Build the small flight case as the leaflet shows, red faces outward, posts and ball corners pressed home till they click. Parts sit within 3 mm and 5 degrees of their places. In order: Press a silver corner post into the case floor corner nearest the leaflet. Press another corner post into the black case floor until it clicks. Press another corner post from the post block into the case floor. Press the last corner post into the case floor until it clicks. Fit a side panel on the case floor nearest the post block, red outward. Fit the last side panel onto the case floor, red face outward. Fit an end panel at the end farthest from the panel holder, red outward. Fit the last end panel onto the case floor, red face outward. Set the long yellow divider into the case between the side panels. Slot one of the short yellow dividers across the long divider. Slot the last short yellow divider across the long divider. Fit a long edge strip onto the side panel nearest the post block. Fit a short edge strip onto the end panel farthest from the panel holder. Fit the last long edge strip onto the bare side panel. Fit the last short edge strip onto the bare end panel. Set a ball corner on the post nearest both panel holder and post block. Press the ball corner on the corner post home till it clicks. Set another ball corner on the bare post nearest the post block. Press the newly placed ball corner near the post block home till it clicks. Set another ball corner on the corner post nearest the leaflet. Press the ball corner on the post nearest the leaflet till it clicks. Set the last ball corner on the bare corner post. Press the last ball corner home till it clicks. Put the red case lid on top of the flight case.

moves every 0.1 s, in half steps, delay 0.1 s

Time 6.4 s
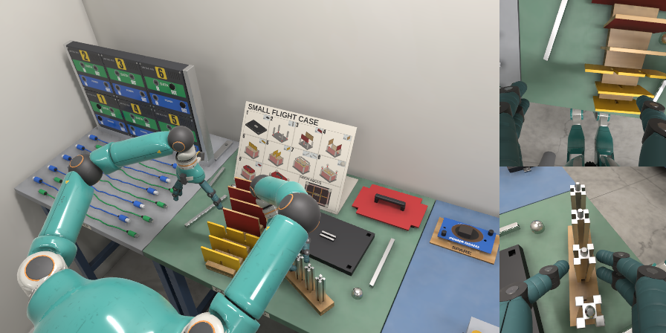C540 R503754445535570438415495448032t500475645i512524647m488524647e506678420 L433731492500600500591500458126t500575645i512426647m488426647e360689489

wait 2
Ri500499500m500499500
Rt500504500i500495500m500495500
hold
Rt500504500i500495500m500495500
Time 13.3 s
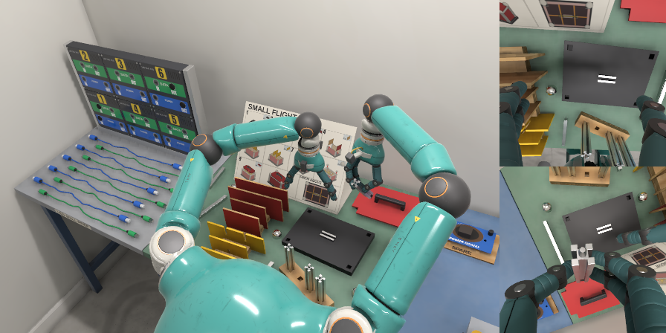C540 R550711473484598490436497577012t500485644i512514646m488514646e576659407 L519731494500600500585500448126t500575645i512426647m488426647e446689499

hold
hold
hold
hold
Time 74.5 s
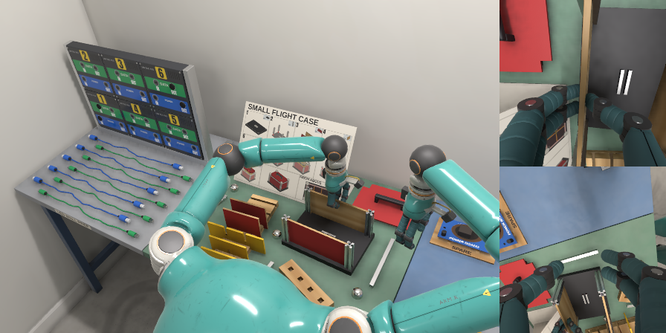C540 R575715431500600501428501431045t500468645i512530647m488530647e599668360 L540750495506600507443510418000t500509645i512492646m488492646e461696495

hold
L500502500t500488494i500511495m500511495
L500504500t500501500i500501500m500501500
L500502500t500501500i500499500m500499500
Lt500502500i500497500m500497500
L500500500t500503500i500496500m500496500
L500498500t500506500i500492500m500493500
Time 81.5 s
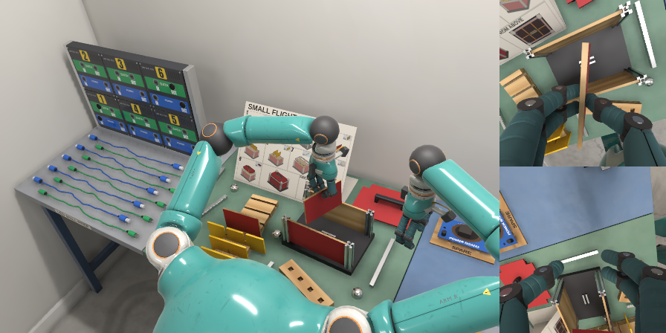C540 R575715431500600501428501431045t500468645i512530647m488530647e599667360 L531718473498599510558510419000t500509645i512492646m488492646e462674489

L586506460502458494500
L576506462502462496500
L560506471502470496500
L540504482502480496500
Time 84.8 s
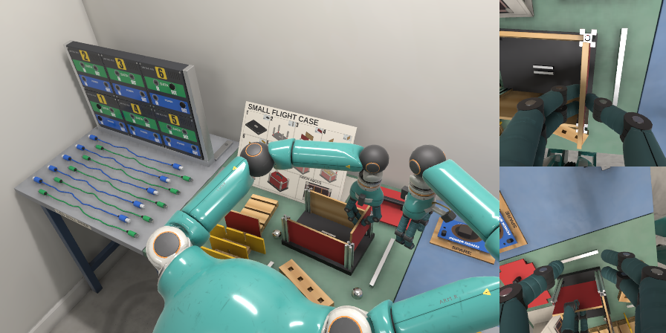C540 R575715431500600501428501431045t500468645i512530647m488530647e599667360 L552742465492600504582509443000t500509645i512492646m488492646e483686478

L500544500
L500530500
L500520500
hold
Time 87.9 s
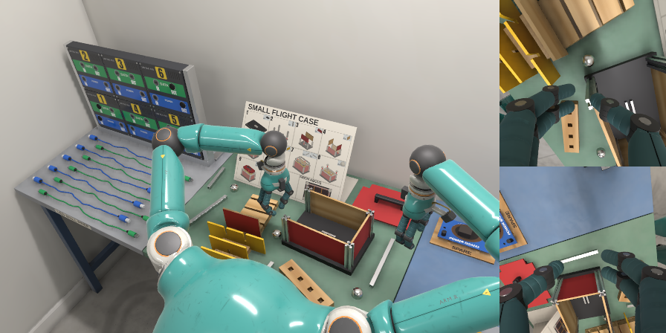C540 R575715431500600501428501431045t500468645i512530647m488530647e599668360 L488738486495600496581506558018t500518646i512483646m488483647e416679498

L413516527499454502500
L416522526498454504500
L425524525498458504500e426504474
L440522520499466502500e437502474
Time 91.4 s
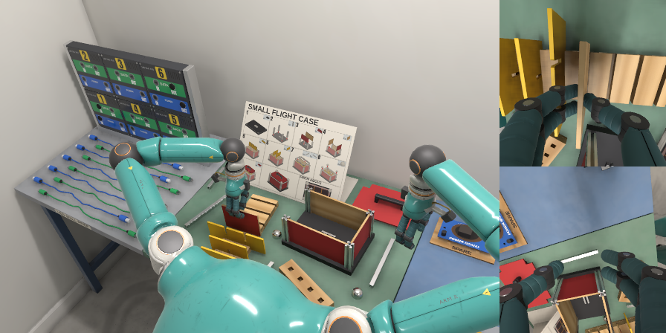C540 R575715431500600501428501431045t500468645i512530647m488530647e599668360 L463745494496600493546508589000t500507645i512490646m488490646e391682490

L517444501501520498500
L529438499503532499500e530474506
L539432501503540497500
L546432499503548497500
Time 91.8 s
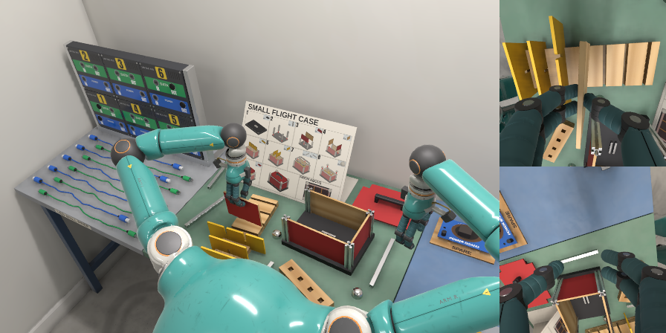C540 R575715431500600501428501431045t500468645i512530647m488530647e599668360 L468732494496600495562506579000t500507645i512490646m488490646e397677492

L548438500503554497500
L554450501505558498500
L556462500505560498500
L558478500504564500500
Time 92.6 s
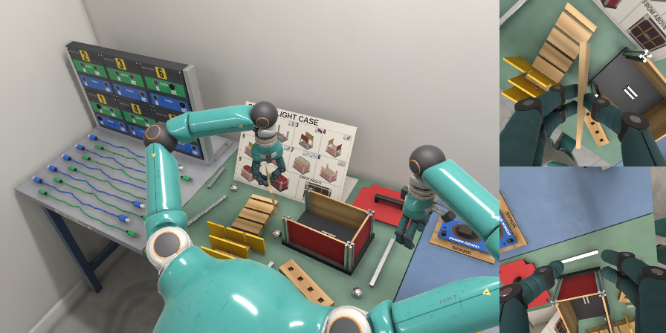C540 R575715431500600501428501431045t500468645i512530647m488530647e599667360 L492717494496600505600504499000t500507645i512490646m488490646e422673497

L558508500506564502500
L552508500506558502500
L543508501505548504500
L530506500503534503500
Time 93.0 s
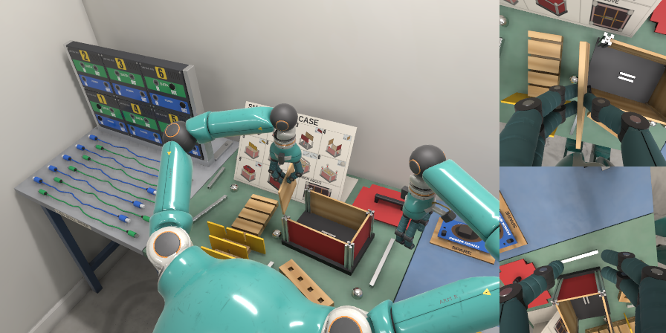C540 R575715431500600501428501431045t500468645i512530647m488530647e599668360 L504719494497599510589507455000t500507645i512490646m488490646e434675497

L518504499502520501500
L506500500503510499500
L502500501
hold
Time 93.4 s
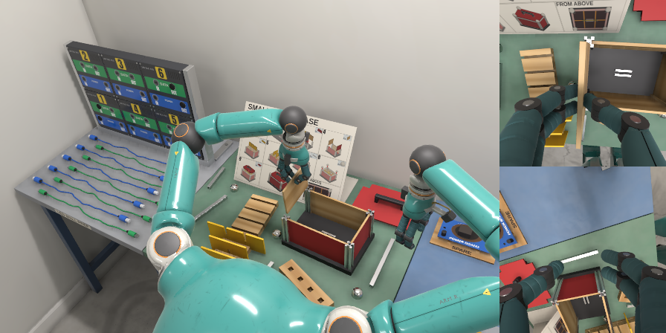C540 R575715431500600501428501431045t500468645i512530647m488530647e599668360 L508720494498599512582509443000t500507645i512490646m488490646e436676497

hold
L500506500499500502500
L501512498501500503500
L501516498t500477486m500521489
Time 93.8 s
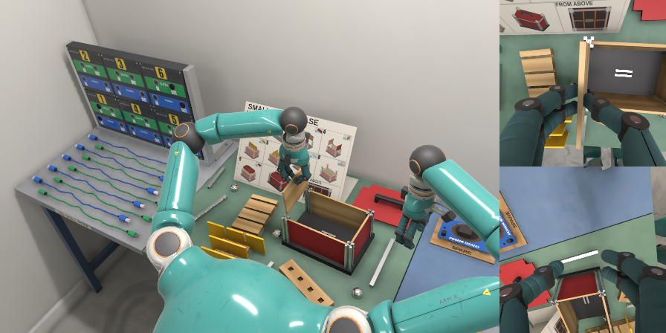C540 R575715431500600501428501431045t500468645i512530647m488530647e599668360 L508721494497599513582510443000t500507645i512490646m488490646e437676497

L501516498
L500514500497500501500e500500500
L500510500497500503500
L501506503494500504500
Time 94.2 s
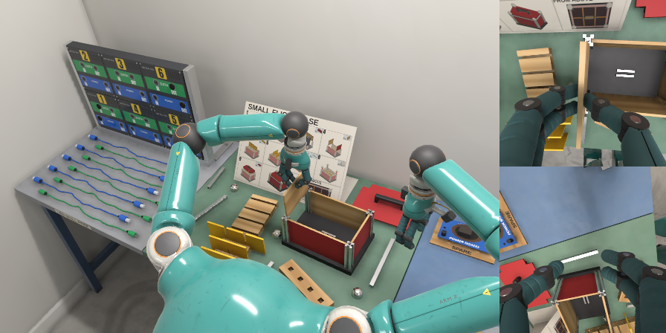C540 R575715431500600501428501431045t500468645i512530647m488530647e599668360 L508724494496599512582510443000t500507645i512490646m488491646e437677498

L502506505493500506500
L504508506493500506500
L504510506494500504500
L503514503
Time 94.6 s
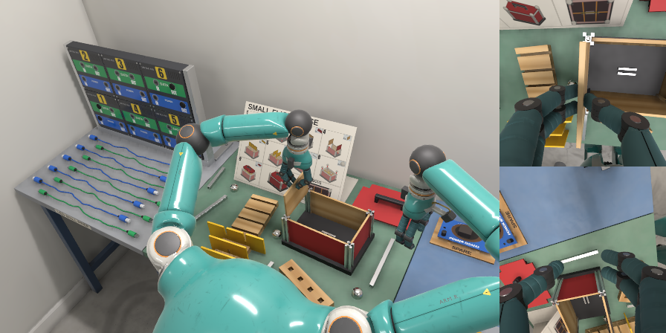C540 R575715431500600501428501431045t500468645i512530647m488530647e599668360 L509726495492599507581510443000t500507645i512490646m488491646e439678498

L502516501
L502510501
hold
hold
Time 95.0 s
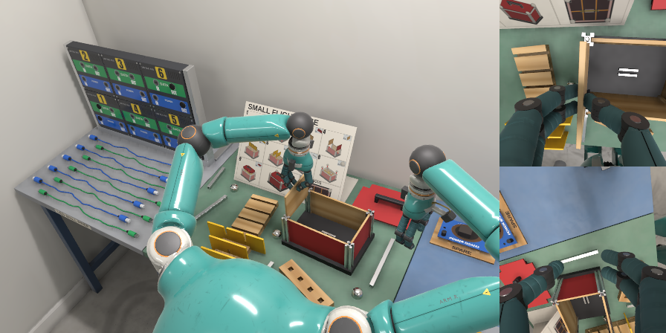C540 R575715431500600501428501431045t500468645i512530647m488530647e599668360 L509728495492599506581510443000t500507645i512490646m488491646e440679498

L500510500
L500520500498500499500
L499534502
L499544502
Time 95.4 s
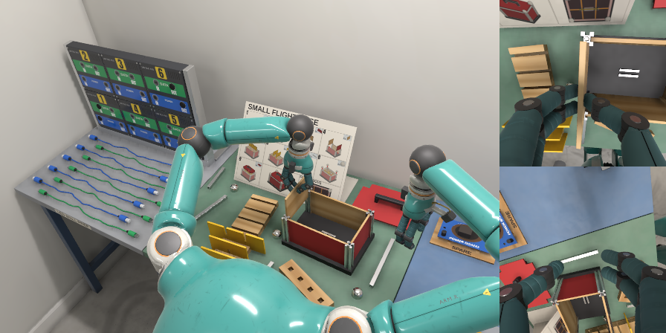C540 R575715431500600501428501431045t500468645i512530647m488530647e599668360 L509733495492600506581510442000t500507645i512490646m488491646e439682499

L500556500
L500562500
L500556500
L500542500
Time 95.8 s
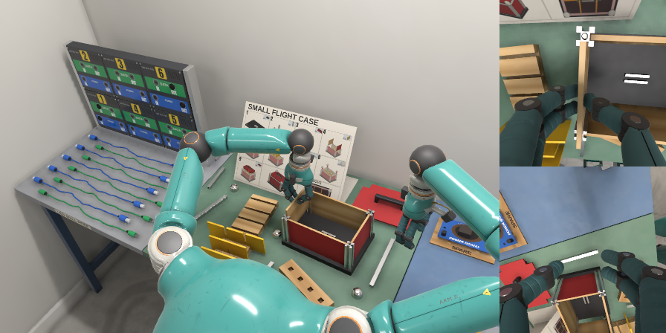C540 R575715431500600501428501431045t500468645i512530647m488530647e599668360 L509745495492600506581509442000t500507645i512490646m488491646e439688500

L500530500
L501520498
L500508500
L500502500
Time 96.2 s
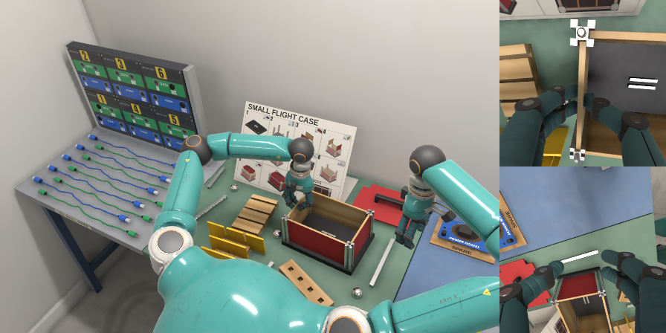C540 R575715431500600501428501431045t500468645i512530647m488530647e599668360 L509750495492600506581509442000t500507645i512490646m488491646e439690501

hold
hold
R489504506t500508501i500491500m500491500 Lt500488494i500511495m500511495
R474508511500498500500t500511501i500487500m500487500 L500504500t500501500i500501500m500501500
R452514521497496501500t500512500 Lt500501500i500499500m500499500
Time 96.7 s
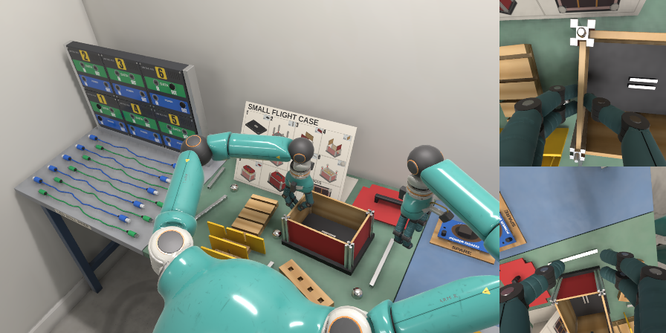C540 R572716432500600501428501431033t500474646i512524647m488524647e599667362 L509750495493600506581509442001t500508645i512490646m488490646e439690501

R430522532497494501500t500505499i500495499m500495499 L500502500t500502500i500497500m500497500
R409528542499492502500t500516494i500487496m500487496 L500500500t500503500i500497500m500497500
R397532546499492502500t500505499i500496499m500496499e471480585 L500496500t500510500i500492500m500492500
R392532546499492502500t500511496i500491497m500491497e461480594 L500486500t500518500i500484500m500485500e498486499
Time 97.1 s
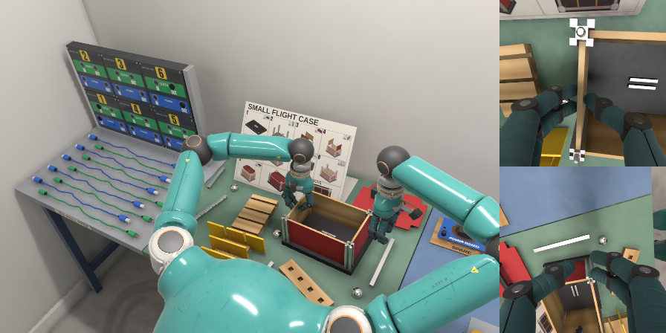C540 R554722440499600499432499427008t500488643i512512645m488512645e595664378 L509750495492600506581509442010t500512645i512486646m488486647e439690501

R392532546499492502500t500494503i500505502m500505502e456486596 L499474502t500519500i500484500m500484500
R390534545499490502500m500505502e449492598 L495462507501492498500
R392534546499490502500t500493503i500506502e440498597 L489456515501484498500
R392532546498492504500e436504592 L480458528501470498500
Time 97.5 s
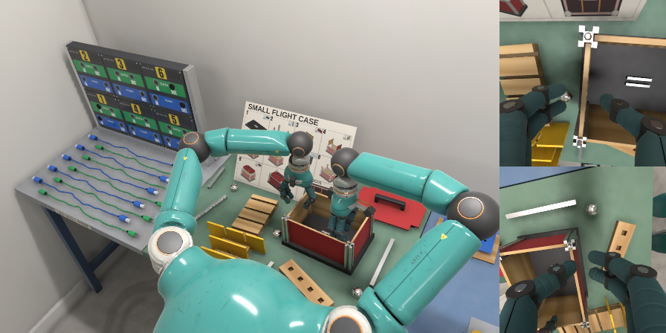C540 R529729451499600497437497422016t500483645i512516646m488516647e584662401 L508742497493600506585509447043t500531645i512471647m488471647e437686500

R394532547498492504500e429508587 L471462540500458496500
R394534547499490502500e422512583 L463464547500448494500
R392532546499490502500e416518578 L460464550502444494500
R392532546499492502500e410520571 L461462553502442496500
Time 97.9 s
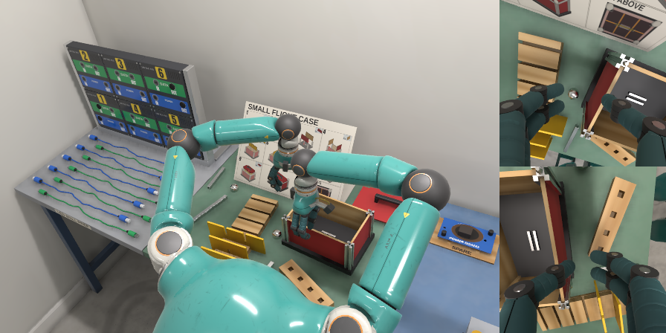C540 R505736461498600495443495418018t500482645i512517647m488517647e566665420 L500734507495600504598505483044t500531645i512470647m488470647e429682500

R395532545499492502500e409528564 L461462553500442496500
R394534547499490502500e403532557 L460460555500442496500
R392534546498490504500e399538549 L458462554500442496500
R392532546500492504500e394538541 L460460555500442496500
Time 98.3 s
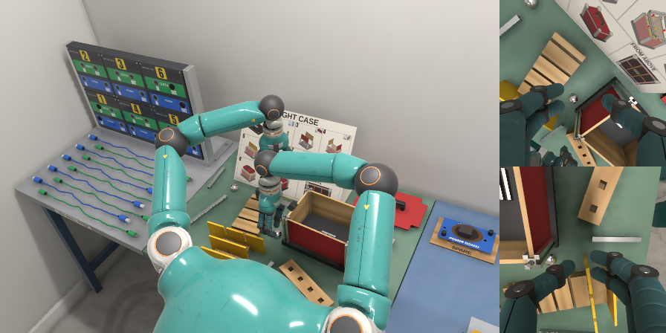C540 R482743471497600493449492415018t500482645i512517647m488517647e544672433 L491725519497600502596502527044t500531645i512470647m488470647e422679499

R395532545501492503500 L461462551499442497500
R405528541501492503500 L466464546501448498500
R421526534499492502500 L471474540501458498500
R444516525 L480480528501470498500
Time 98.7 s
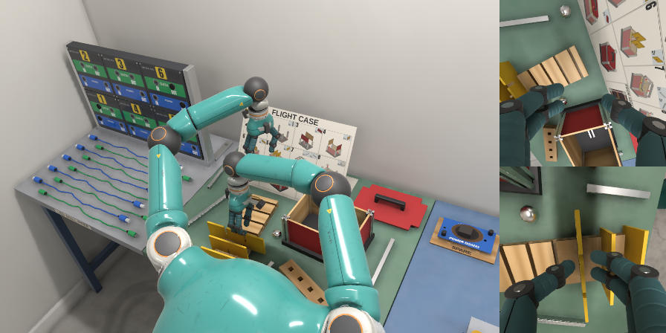C540 R461750480495600492454491412018t500482645i512517647m488517647e521682438 L484718529499600501578500562044t500531645i512470647m488470647e418677498

R468510515502498501500 L487488516500482500500
R486504507502498501500 L495494507500492500500
hold
hold
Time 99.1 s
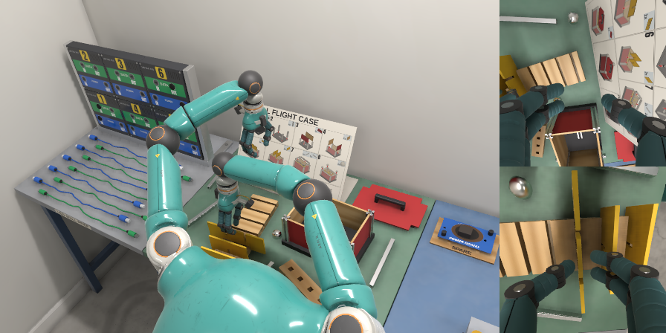C540 R456751482495600492455491411018t500482645i512517647m488517647e515685438 L482716532500600500573500569044t500531645i512470647m488470647e418676497

hold
R502508501e498498499
R504516502
R504524502
R502530501
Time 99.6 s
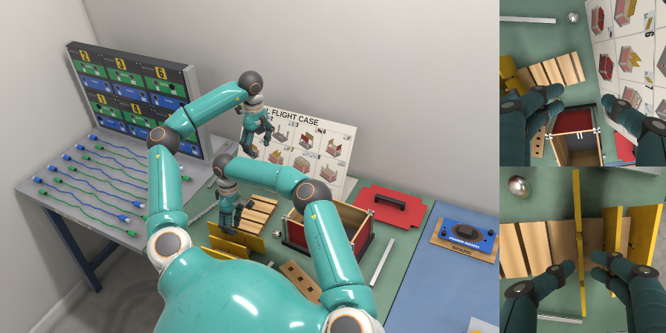C540 R456754482495600492455491411018t500482645i512517647m488517647e516686439 L482716532500600501573500568044t500531645i512470647m488470647e418677497

R500530500
R500520500
R500510500
hold
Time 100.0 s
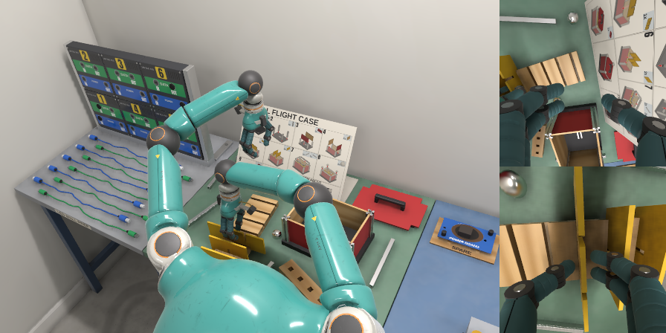C540 R457759482495600492455491411018t500482645i512517647m488517647e516689439 L482716532500600501573500568044t500531645i512470647m488470647e418677498

hold
hold
Rt500505500i500495500m500495500
hold
Rt500505500i500495500m500494500
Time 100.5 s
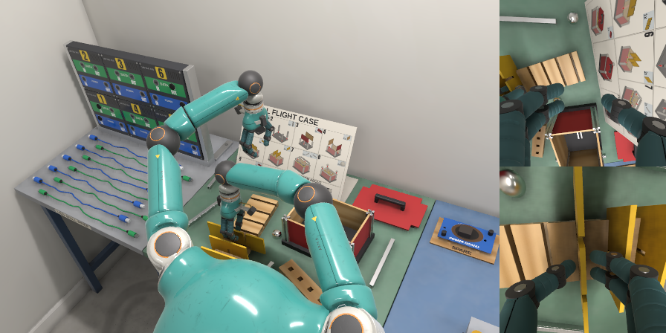C540 R457759482495600492455491411012t500485645i512514647m488514647e516689439 L482716532500600501573500568044t500531645i512470647m488470647e418677498

Rt500505500i500495500m500494500
Rt500505500i500495500m500494500
Rt500505500i500495500m500494500
Rt500500499i500497500m500499500
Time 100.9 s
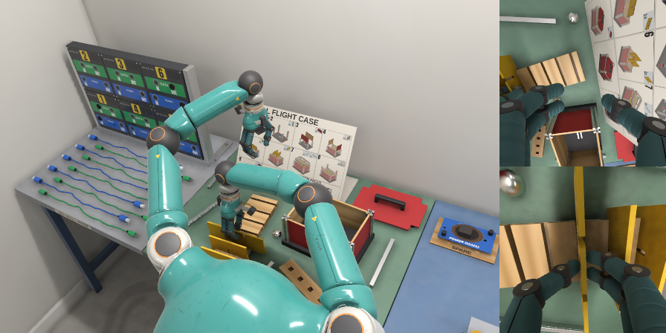C540 R457759482495600492455491411003t500489646i512510647m488509648e516689439 L482716532499600501573500568044t500531645i512470647m488470647e418677498

Rt500510495i500493497m500492496
Rt500519490i500486493m500485492
Rt500526485i500481490m500480489
R500494500
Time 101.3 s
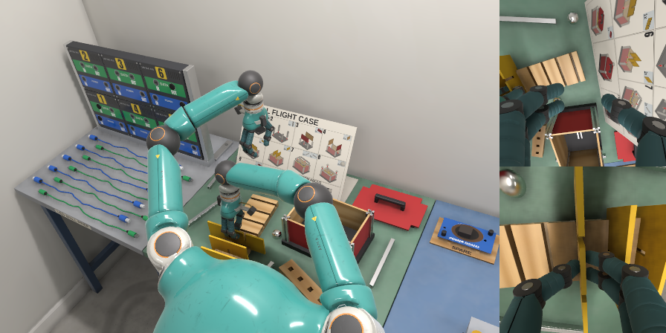C540 R457759482495600492455491411000t500491645i512508646m488508647e516689439 L482716532499600501573500568044t500531645i512470647m488470647e418677498

R500482500i500481490m500480490
R500464500
R500450500e496470494
R506444500e504464491
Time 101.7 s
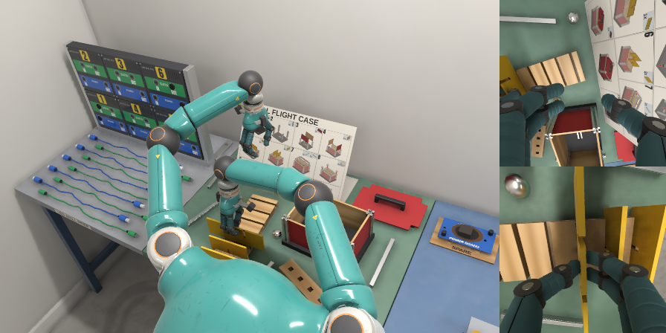C540 R457752482495600492455491411000t500491645i512508646m488508646e516685438 L482716532499600501573500568044t500531645i512470647m488470647e418676497

R520442500
R540440497498502499500
R558428500498504499500
R572422498498504499500e558450485
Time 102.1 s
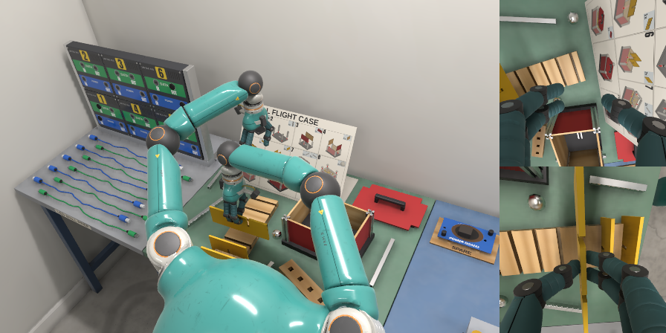C540 R465738482495600492454491412000t500491645i512508646m488508646e523677437 L482716532499600501573500568044t500531645i512470647m488470647e418676497

R584422496499504497500
R594434498499506497500
R605456498498506499500
R614476497498506499500e586482475
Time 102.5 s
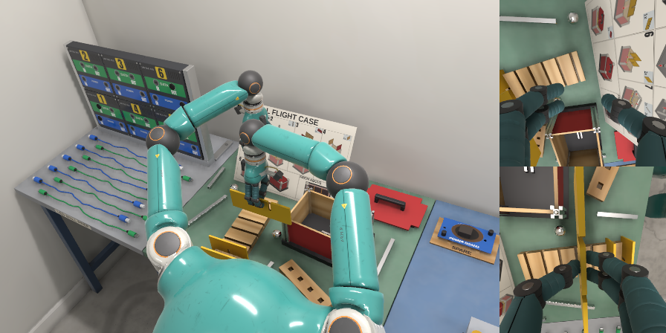C540 R485724481496600492450491414000t500491645i512508646m488508646e540668432 L482716532500600501573500568044t500531645i512470647m488470647e418676497

R616492496499506497500e582488474
R616502496499506497500e581498473
R616512496497508497500e577506471
R609518498497506497500e567512474
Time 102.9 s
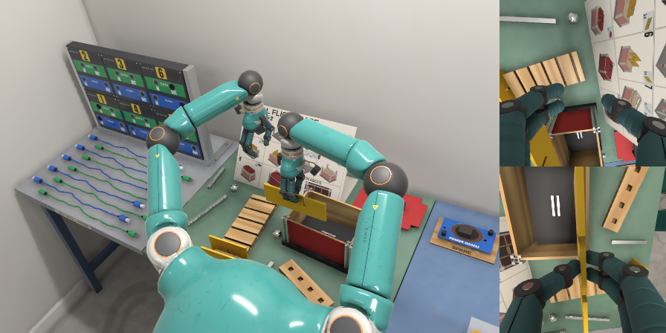C540 R511724480497600491446491416000t500491645i512508646m488508646e558668426 L482716532500600501573500568044t500531645i512470647m488470647e418676497

R596518499499506497500e556510475
R572516498e540508482
R546508499
R523506501
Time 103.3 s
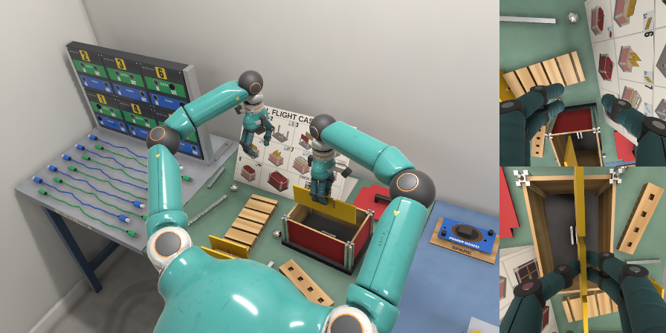C540 R528727480498600491443491418000t500491645i512508646m488508646e568670421 L482716532500600501573500568044t500531645i512470647m488470647e418676497

R509502499498502499500
R500500500
R497500501501500498500
hold
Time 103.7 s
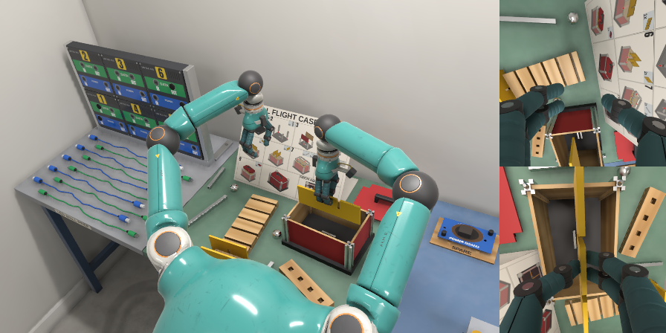C540 R529727480498600491443491418000t500491645i512508646m488508646e568670421 L482716532500600501573500568044t500531645i512470647m488470647e418676497

hold
R500506500500498500500
R498512499497498501500
R497516501
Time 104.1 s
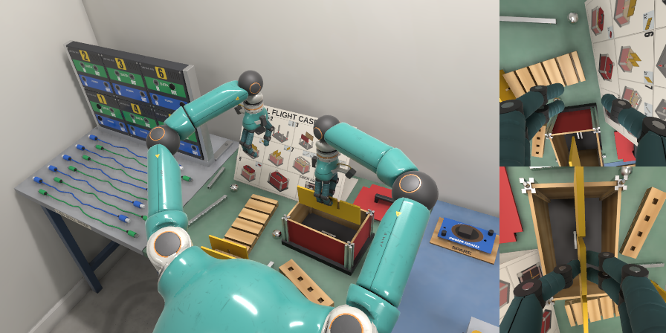C540 R529729480498599490444491418000t500491645i512508646m488508646e568671422 L482716532499600501573500568044t500531645i512470647m488470647e418676497

R499514502
R499512502502500501500
R497508501503500503500
R500508500503500503500
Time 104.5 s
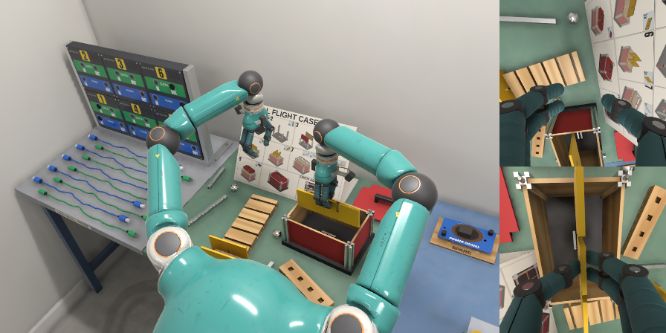C540 R528731481497600491444491418000t500491645i512508646m488508646e569672422 L482716532500600501573500568044t500531645i512470647m488470647e418676497

R503512499504500506500
R503516499
R503516499
R501512498
